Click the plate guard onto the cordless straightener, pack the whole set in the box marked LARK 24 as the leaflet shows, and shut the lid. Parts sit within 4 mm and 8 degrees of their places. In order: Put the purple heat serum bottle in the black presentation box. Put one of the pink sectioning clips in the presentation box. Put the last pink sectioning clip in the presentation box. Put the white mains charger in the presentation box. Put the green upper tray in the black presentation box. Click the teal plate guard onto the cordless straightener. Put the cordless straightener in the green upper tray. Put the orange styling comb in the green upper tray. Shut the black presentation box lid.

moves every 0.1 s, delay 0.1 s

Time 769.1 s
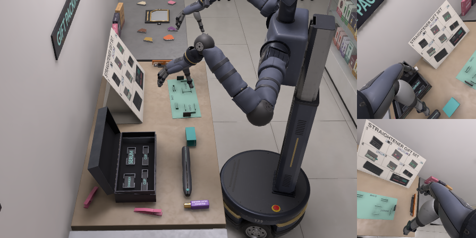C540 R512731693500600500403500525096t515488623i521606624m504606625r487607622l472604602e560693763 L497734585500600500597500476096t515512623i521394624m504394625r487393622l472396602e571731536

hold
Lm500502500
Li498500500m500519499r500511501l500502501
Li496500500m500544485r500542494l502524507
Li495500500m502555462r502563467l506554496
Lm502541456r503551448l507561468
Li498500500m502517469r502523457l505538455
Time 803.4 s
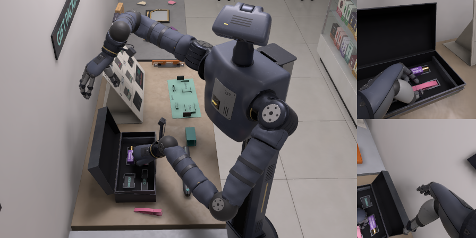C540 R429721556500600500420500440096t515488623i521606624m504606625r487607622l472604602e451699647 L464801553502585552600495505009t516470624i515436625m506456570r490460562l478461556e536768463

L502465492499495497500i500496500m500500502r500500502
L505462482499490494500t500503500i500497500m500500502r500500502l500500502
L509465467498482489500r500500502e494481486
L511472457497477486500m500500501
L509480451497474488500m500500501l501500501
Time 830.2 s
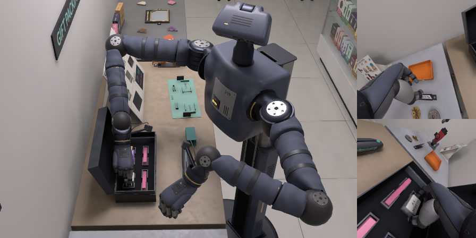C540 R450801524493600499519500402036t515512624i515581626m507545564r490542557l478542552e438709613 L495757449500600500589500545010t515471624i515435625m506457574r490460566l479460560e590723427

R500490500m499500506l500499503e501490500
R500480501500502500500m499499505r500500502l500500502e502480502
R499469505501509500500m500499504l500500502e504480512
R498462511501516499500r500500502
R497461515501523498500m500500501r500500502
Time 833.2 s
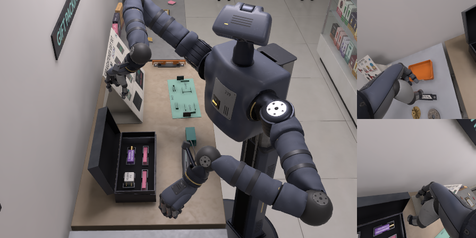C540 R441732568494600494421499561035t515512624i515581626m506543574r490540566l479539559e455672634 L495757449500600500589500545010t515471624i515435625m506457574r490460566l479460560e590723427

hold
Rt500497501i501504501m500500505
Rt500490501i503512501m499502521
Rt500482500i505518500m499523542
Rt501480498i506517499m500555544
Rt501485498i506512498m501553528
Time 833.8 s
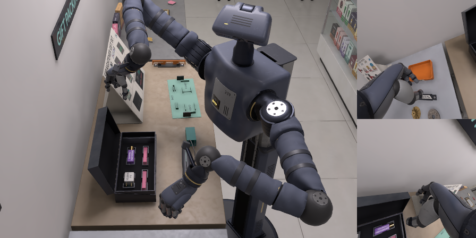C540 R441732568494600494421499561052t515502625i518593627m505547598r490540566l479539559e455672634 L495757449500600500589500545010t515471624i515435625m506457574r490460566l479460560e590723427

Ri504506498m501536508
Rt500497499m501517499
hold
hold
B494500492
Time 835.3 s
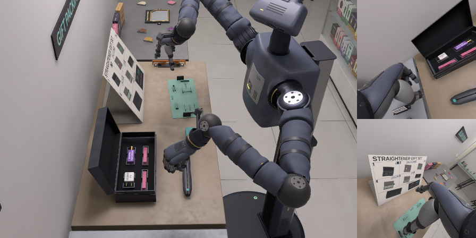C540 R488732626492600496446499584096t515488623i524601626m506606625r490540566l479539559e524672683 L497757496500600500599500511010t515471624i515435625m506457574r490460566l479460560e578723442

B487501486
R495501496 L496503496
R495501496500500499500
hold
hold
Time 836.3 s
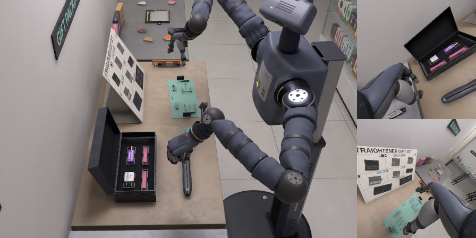C540 R497732633493600496451500587096t515488623i524601626m506606625r490540566l479539559e536672688 L499757503500600500600500506010t515471624i515435625m506457574r490460566l479460560e577723444

B500500500
R501501502500502500500t500512502i500497500m500493501
R501506504500506500500t500518502i500491500m500487501
R501512507500511501500m500487500
R502518511499517501500t500511500i500495498m500489500
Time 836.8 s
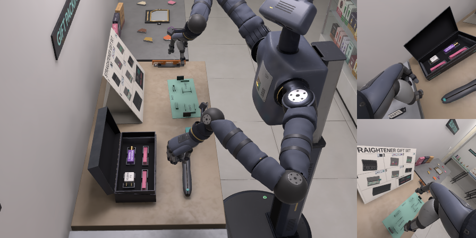C540 R497734634492600496455500589085t515498625i523596627m506599626r490540566l479539559e536672688 L499757503500600500600500506010t515471624i515435625m506457574r490460566l479460560e577723444

R503522514499521501500t500511500i500493499m500488500
R504525515500523501500t500513500i500490500m500488500
R504526516500525502500t500512500i500488500m500488500
R503526516500526502500t500510500i500489500m500488500e493509499
R503526516500525501500t500509500i500489500m500488500e493509498
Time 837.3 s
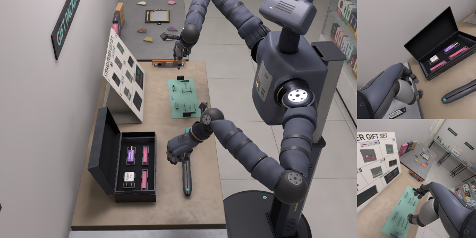C540 R498746641489599499493500600049t515517625i523582626m506580625r490540566l479539559e532677688 L499757503500600500600500506010t515471624i515435625m506457574r490460566l479460560e577723444

R504526516500525501500t500509500i500488500m500487500
R504526517500526502500t500509500i500487500m500494500
R503527517501526502500t500504500i500494500m500494500
R503527516501525501500t500501499m500498499
R503526516501525501500t500505498i500498499m500495499r500500499
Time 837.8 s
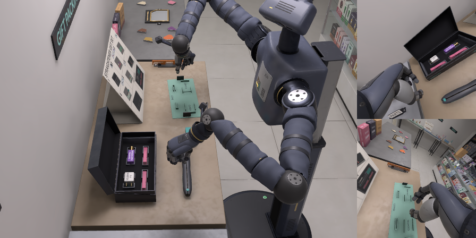C540 R500760651487599506541500591020t515529625i523565626m506565626r490540566l479539559e529684689 L499757503500600500600500506010t515471624i515435625m506457574r490460566l479460560e577723444

R503526516501525502500t500501500i500498500m500499500r499500500e499513505
R503526516501525501500r500500501e500512506
R503526516501525501500r500500501e501516508
R503526516501525501500e502524510
R503526516501525501500e505527513
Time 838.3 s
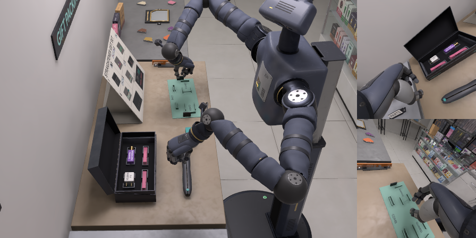C540 R502773659489599513575500566017t515531624i523563626m506562625r490540566l479539559e528693691 L499757503500600500600500506010t515471624i515435625m506457574r490460566l479460560e577723444

R503527516501525501500e506526512
R503527516501524501500e506522510
R502525514501521501500e505516507
R501524511501517501500e503516505
R501523506501511500500e501518503
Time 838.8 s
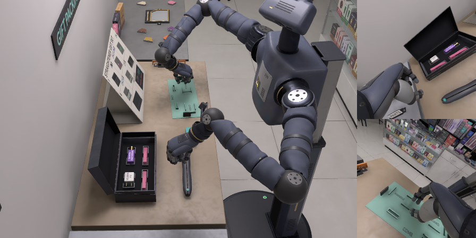C540 R503789669496598520598500521017t515530625i523563626m506562625r490540566l479539559e530705697 L499757503500600500600500506010t515471624i515435625m506457574r490460566l479460560e577723444

R501519503500506500500
R501511501
R500503500
hold
hold
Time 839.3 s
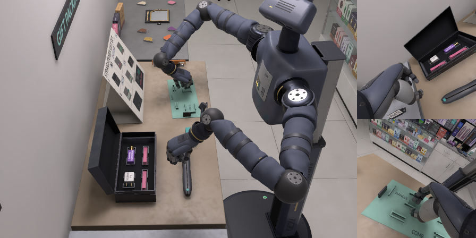C540 R504797670498598521599500510017t515530625i523563626m506562625r490540566l479539559e530711697 L499757503500600500600500506010t515471624i515435625m506457574r490460566l479460560e577722444

hold
R501504501
R501508501
R501510500
R501510500
R501509500e500508501
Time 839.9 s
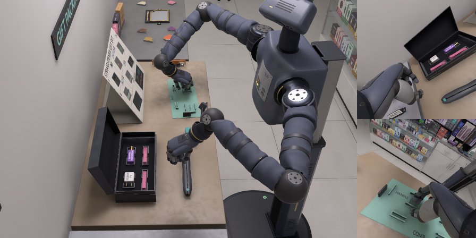C540 R504800671498598521599500510017t515530625i523563626m506562625r490540566l479539559e529712697 L499757503500600500600500506010t515471624i515435625m506457574r490460566l479460560e577722444

R501507500e503509501
Re501506501
Rm500502501
hold
Rt500505500i500495500m500496500
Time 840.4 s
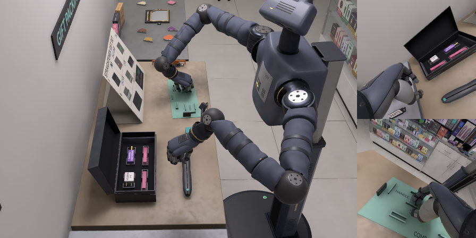C540 R505803670498598521599500510017t515530625i524563626m506562625r490540566l479539559e530715697 L499757503500600500600500506010t515471624i515435625m506457574r490460566l479460560e577723444

Rt500506500
Rt500506500i500494500m500495500
Rt500505500i500493500m500495500
Rt500501499i500494499m500495500
Rt500500499i500493499m500495500
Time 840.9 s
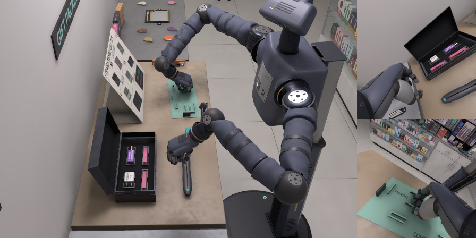C540 R505802670498598521599500510006t515536625i524557626m506556625r490540566l479539559e530715697 L499757503500600500600500506010t515471624i515435625m506457574r490460566l479460560e577723444

Rt500503499i499497499m500499500
Rt501514496i498494498m500496498r500500498l500500499
Rt502525491i497489495m499492495r500500497l500500497
Rt504531485i496486493m499488492
Rr500500497l501500497
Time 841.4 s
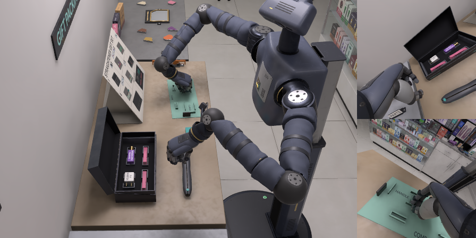C540 R504803670498598521599500510000t515539624i524552625m506552624r490540564l479539557e530715697 L499757503500600500600500506010t515471624i515435625m506457574r490460566l479460560e577723444

R501502501i496486494r500500497
Rt503529486i498486494m497489494l501501498
Rr500500497l500500498
hold
R500500500i497487494r500501497l500500498 L501498500
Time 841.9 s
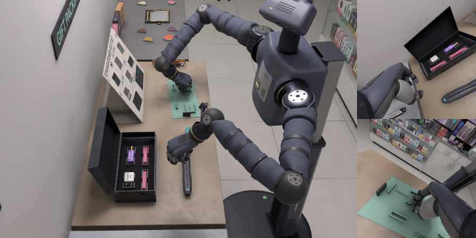C540 R505803670498598521599500510000t516539624i523551625m509551624r490540560l479540554e530715697 L499757503500600500600500506010t515471624i515435625m506457574r490460566l479460560e577723444

R500493499500499500500 L505490497
R499484496500497500500 L509480492
R496479486500489500500t502523490i498491496m497491495r500501498l500501499 L515470487
R493480475500481499500t502521491m497492495 L519463483
R490482466501476499500t502523490m497491495l500501499 L521458481
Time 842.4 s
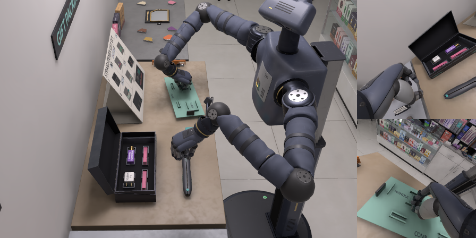C540 R503796667496598520598500522000t516539624i524551625m508552624r490541557l479540552e529713697 L504747499500600500600500506010t515471624i515435625m506457574r490460566l479460560e582720443

R488485462501473499500t503525489i497489495m497489494r499501499l500501499 L521456480
R487486461501471499500t504528487i497488494m497488493 L520458482
R487487461501470499500t504529486i496487494m498487493r499501499 L518462484
R487487460500471499500m500488493e477489465 L514471488
R487488459500471499500m503490494 L510479491
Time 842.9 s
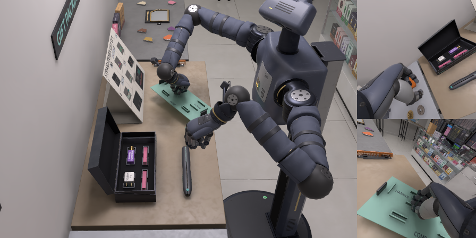C540 R496788646487598517573497568000t515540624i523552625m502551624r490543556l478542551e516709682 L515725489499600500600501506010t515471624i515435625m506457574r490460566l479460560e592713441

R487488458501471499500i498484493m503491495 L505489495
R486489456502471499500
R485489454501471500500e485485456
R484490452501470500500t502529486i494489495m499487493e488479453
R484490450501470500500e491484453
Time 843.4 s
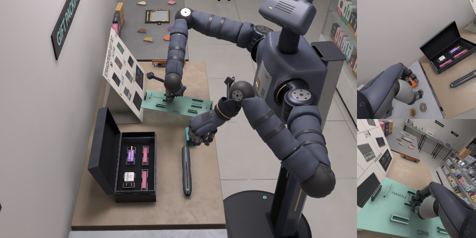C540 R488782621481598511526495596000t516540624i527550625m506554625r490543556l478542551e506702660 L517721488500600500600500506010t515471624i515435625m506457574r490460566l479460560e593712441

R483490448501471500500
R483490448501471500500t502528486i495486493 L500500500
R482491448502471500500
R482492448502471501500t500524488i493482491e499499468
R483492447501470501500t502517492m502497498
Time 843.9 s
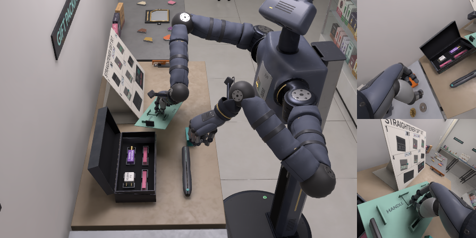C540 R478777592478598503471491595000t515553619i527550624m504544620r490543556l478542551e503696637 L517721487500600500600500506010t515471624i515435625m506457574r490460566l479460560e593712441

R484493448500470501500t504509495i495490496
R483493450500470502500i497488495m501497499
R483495452501471502500i497489495
R483496452500470501500
R483498452500470501500
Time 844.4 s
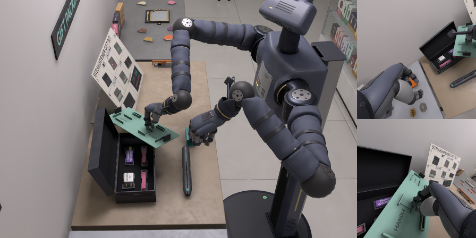C540 R469774564478597493426488566000t513558617i523549625m505540617r490543556l478542551e504695623 L517721487500600500600500506010t515471624i515435625m506457574r490460566l479460560e593712441

R483499454500470502500t505509495
R484500454500470502500
R484500455500470502500e499511494
R485503459499472502500t505512493i495484493e496523499
R487507466499476501500e495530502
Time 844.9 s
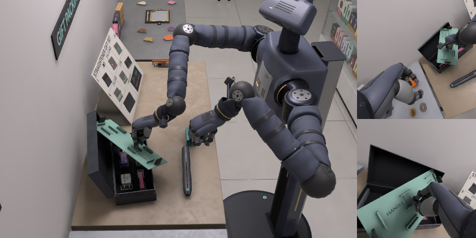C540 R461774538482597483403485517000t513556618i524552626m505540617r490543556l478542551e505698616 L517721487500600500600500506010t515471624i515435625m506457574r490460566l479460560e593712441

R490514478499484501500e496532502
R494518489499492501500t506514492i499480491m500501502e497531501
R498514496499497500500e499522504
R500506500e498511504
Re500505503
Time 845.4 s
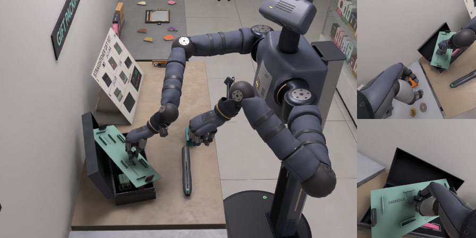C540 R458780529486597479401484496000t513555619i523556627m505539618r490543556l478542551e503713616 L517721487500600500600500506010t515471624i515435625m506457574r490460566l479460560e593711441

R499501501
Rt505515492
Ri496479491
hold
R500499500500501499500
R501499500499502498500t505516491i494478491m500499500
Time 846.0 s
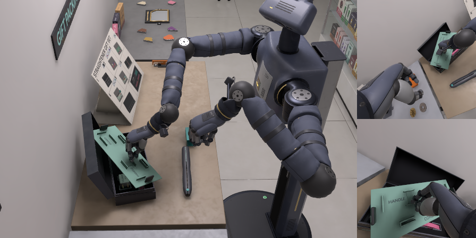C540 R458780529486597479401484497000t514555619i525555627m505540618r490543556l478542551e503714617 L517721487500600500600500506010t515471624i515435625m506457574r490460566l479460560e593712441

R501498499499503496500
R501498500499504495500
R501497500499505495500t505517490i493477490m500498499e500504497
R501498499499506495500 Le501499500
R500499499499506495500e501508496
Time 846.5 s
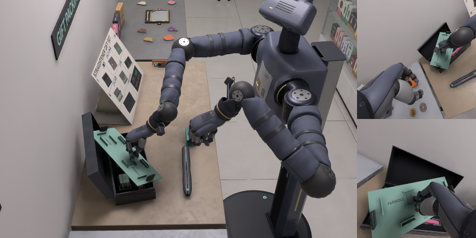C540 R458779529491597478400492504000t515555620i525554627m505539619r490543556l478542551e503714616 L517721487500600500600500506010t515471624i515435625m506457574r490460566l479460560e593712441

R500499499499506496500
R499501500500506496500t506518490e502511496
R498500499500506496500t504517490i493481492
R498502500500507496500e502510492
R498501499500507497500 Le498504500
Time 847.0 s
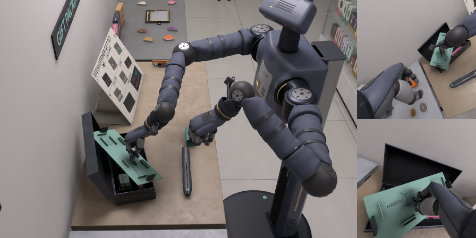C540 R458779529497597478401500516000t515555620i526553626m505539619r490543556l478542551e504718613 L517721487500600500600500506010t515471624i515435625m506457574r490460566l479460560e594711441

R497501499499506497500e502509492
R497500499499507497500t502500501i496493497m501506504r500500501l500500501
R498503500499507497500r500500502l501499502e503511491
R497502500499507497500t502500500r500499503l501499503
R496502500499507497500t504519489i494481492m500497498
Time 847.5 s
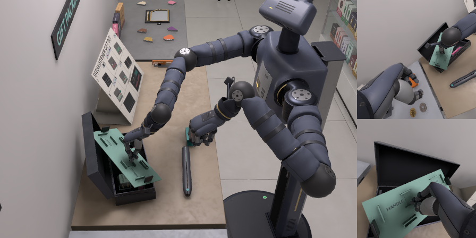C540 R457780528500597477404506529000t515554621i525553626m505540620r490542557l478541552e506723609 L517721487500600500600500506010t515471624i515435625m506457574r490460566l479460560e593712441

R496502499499507498500i494480491r501500500l501500500
R496502499500507498500t504519489r500501498l500501498
R496502500500506498500
R497501500499505499500i494482492
R497501501t503503499i497491497m501505503
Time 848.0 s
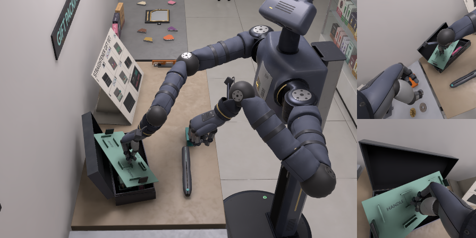C540 R455781528501597476409511541000t514555620i525551626m505539619r490543557l478541552e508724604 L517721487500600500600500506010t515471624i515435625m506457574r490460566l479460560e593712441

R498501500500502500500i497492497r500500501l501500501
Rt502503499i497493497m501503502l501499501
Rt501500500i498494497m501505503r500499502l501499502
Rt501500500r500499502l500499502
hold
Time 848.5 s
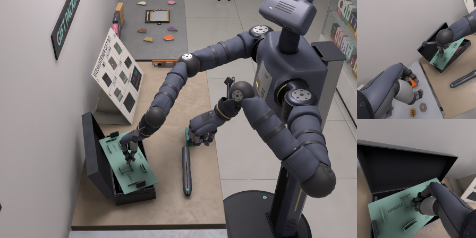C540 R454782527501597475411512544000t515554621i525551626m505540620r490542559l479541553e508725603 L517721487500600500600500506010t515471624i515435625m506457574r490460566l479460560e593712441

Rt500496501i498496498m501507504r500500502l500500501
Rt500495502i498497499r500499502l501500502
Rt499497501i499497499m500507505r500500501l501500501
Rt499498500m499506505r500501497l500501498
Rt498494501i500498499m499508505r500500497
Rt498490502i500501500m499510506r500500498
Rt498491502m499510506r500499502l501499502
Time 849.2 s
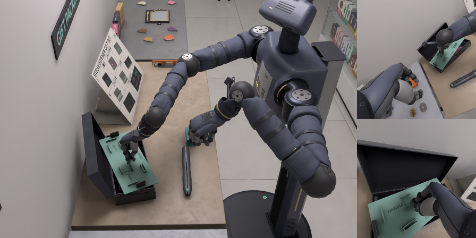C540 R454782528501597475411512544000t515553620i525549625m505540620r490542558l478541553e508725603 L517721487500600500600500506010t515471624i515435625m506457574r490460566l479460560e593712441

Rt498493502i501501500m499509506r500500503
R500500500500499500500t497493502i502501500m498510506r500500502
R500500500500495501500t497488503i503507502m498514507r500500502l500500502
R500499501500491501500t497480503i502512503m498520507r500498503l500499504
R500499501500488502500t496477503i502513503m498523507r500499505l500499504
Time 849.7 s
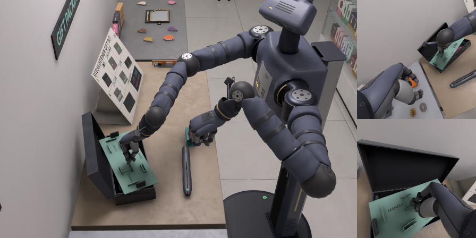C540 R454782527501597476409511540000t516552619i527551626m505540620r490541562l479540556e508725604 L517721487500600500600500506010t515471624i515435625m506457574r490460566l479460560e593712441

R499499501500485502500i501512502m498514504r500499503
R499499500500483502500t499492501i499505500m500508501r500500502
R499499501500483502500i500504499m501504500
R500501501500483503500t502500501i499503499
R499501501500482503500i499503499m502501500
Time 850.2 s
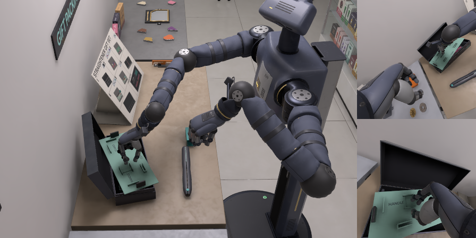C540 R454781528504597477401507511017t512530622i526561628m503563626r490540566l479539559e505724611 L517721487500600500600500506010t515471624i515435625m506457574r490460566l479460560e593712441

R499502501500482502500i498502499
R499502501500483502500t501501501i499500499m501500499
R499502500500483502500m501500499
R499501500500483502500
R499501501500483503500t501500501i499500499m501500500
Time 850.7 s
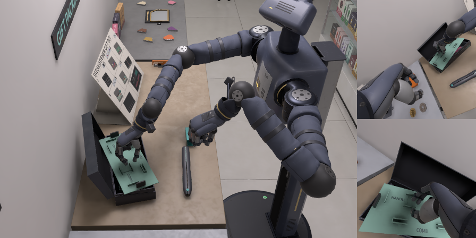C540 R453782528507598480402503478017t514531624i525563626m505563626r490540566l479539559e504725618 L517721487500600500600500506010t515471624i515435625m506457574r490460566l479460560e593712441

R499501501500485503500
R500501501500489502500
R500501500500493501500
R500500500500496500500
hold
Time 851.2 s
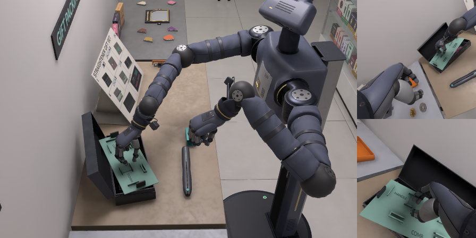C540 R453783528508598482409500458018t515530625i524563625m506563626r490540566l479539559e503726622 L517721487500600500600500506010t515471624i515435625m506457574r490460566l479460560e593712441

hold
R500504500
R501507500
R501509500499500500500
R501510500
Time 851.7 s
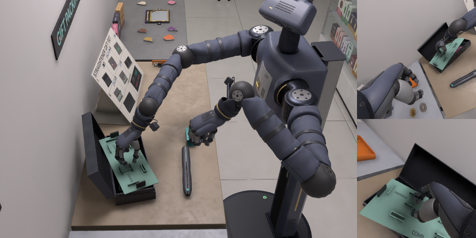C540 R453785528508598481410500457018t515530625i524563625m506563626r490540566l479539559e503727622 L517721487500600500600500506010t515471624i515435625m506457574r490460566l479460560e593712441

R500509500
R500506500
R500503500
R501502500
R501502500500500499500t500505500i500496500m500496500
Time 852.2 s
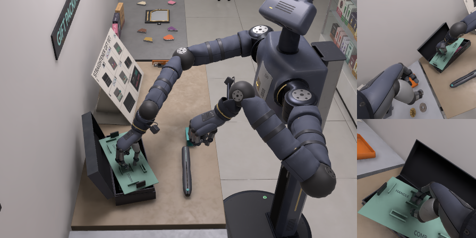C540 R453788528508598481410499457017t515530625i524563625m506562625r490540566l479539559e504729622 L517721487500600500600500506010t515471624i515435625m506457574r490460566l479460560e593712441

Rt500506500m500495500
Rt500506500i500495500m500495500
Rt500506500i500495500m500495500
Rt500505500i500495500m500495500
Rt500505500i500494500m500495500
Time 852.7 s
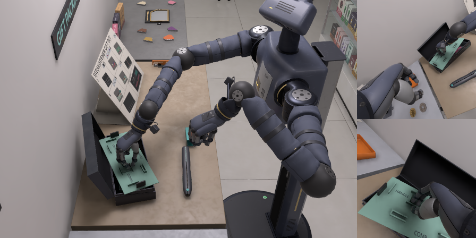C540 R453788528509598480410499457004t515538625i524558626m506556625r490540566l479539559e504729621 L517721487500600500600500506010t515471624i515435625m506457574r490460566l479460560e593712441

Rt500502500i499494500m500499500
Rt501508497i499497498m500497498
Rt502520492i498493496m499492495r500501498l500500498
Rt504530485i497488493m499486492r500500497l501500497
Rt504531484i497486493m499486492r500500497
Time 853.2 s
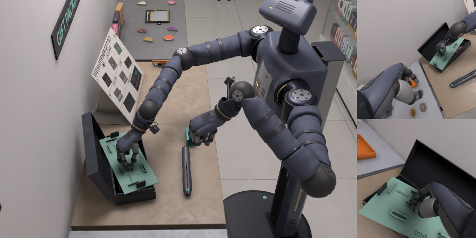C540 R454788528509598480410499457000t515541624i524554625m506554625r490540565l479539558e504729621 L517721487500600500600500506010t515471624i515435625m506457574r490460566l479460560e593712441

R500501500500500500500t504530485i496487494r500500497l501501497
R501500500500501501500r500500497
R501498500499502502500t501530485m496487493r500500497l500500498
R501495501499503503500i498487495r500500497l500500498
R501493501498504503500t501527487i499489496m497488494l500500498
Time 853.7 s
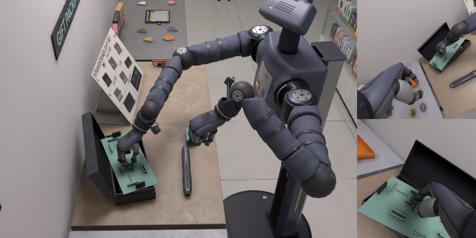C540 R454788528506598480409497459000t516541624i522554625m508553624r490540560l479540555e504729622 L517721487500600500600500506010t515471624i515435625m506457574r490460566l479460560e593712441

R501494501498505504500t500521491i500491497m497490496r500501497l500501498
R500495500499506504500i499492497m497490495l500501498
R500495500499506504500
R500496500499506503500m498489494r499501499l500501499
R499497500499505503500t501522490
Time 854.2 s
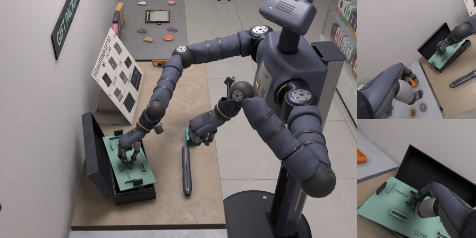C540 R453785528497597477406489469000t516541624i524554625m507554625r491541557l479541552e503728624 L517721487500600500600500506010t515471624i515435625m506457574r490460566l479460560e593712441

R499497500499505503500
R500498500499504503500t501523489i498491496m500488493r500502499
R500499500499503502500t502525488i497490496
R500499500500502501500t502528486i497488495m499486492
Rt502529485m498485491
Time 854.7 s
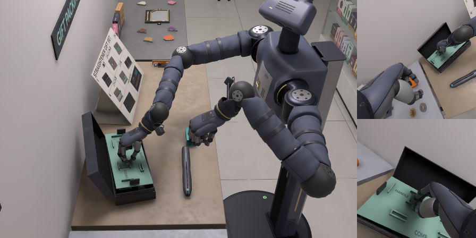C540 R453784528491597476404485476000t515542624i523554625m507554625r490543556l478542551e503728623 L517721487500600500600500506010t515471624i515435625m506457574r490460566l479460560e593712441

Ri498487494
Rm503487492
Rm503487493
hold
Rt501528486i496489495m501487493
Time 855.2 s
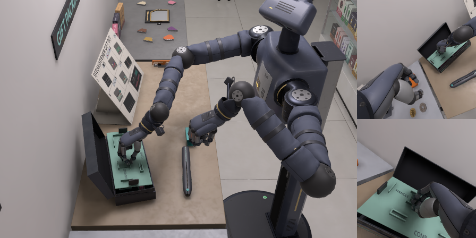C540 R453784528490597476404485476000t515541624i525554625m504553625r490543556l478542551e503728623 L517721487500600500600500506010t515471624i515435625m506457574r490460566l479460560e593712441

R500499501500500502500t500526488i496490496m499487493
R501500501500499503500t500525488i497490496m498488493
R501500501500498504500t500524489
R501500500500498505500t500523490m501489494
R501502500500499504500t500522490i498490496
